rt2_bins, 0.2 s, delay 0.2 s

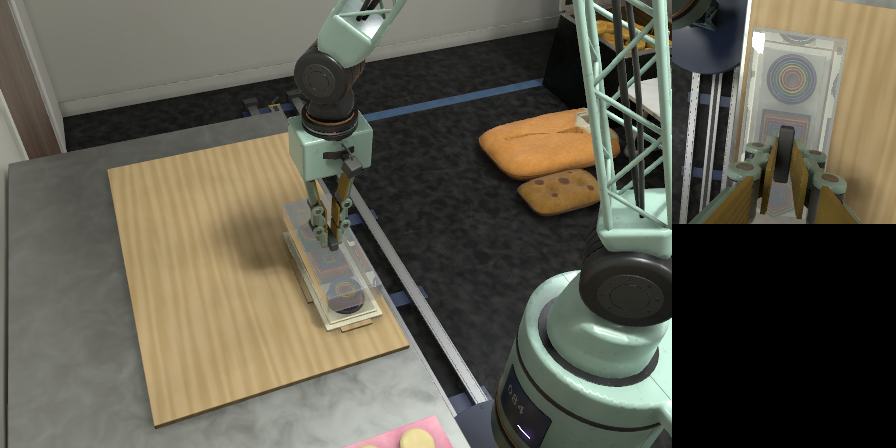R 392 -338 125, 0 0 -100, 100 0 0, 15. Base. Camera 683 443 925, -27 -68 -68, -93 35 1

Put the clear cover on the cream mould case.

0 128 128 118 128 128 128 243 128 128 128
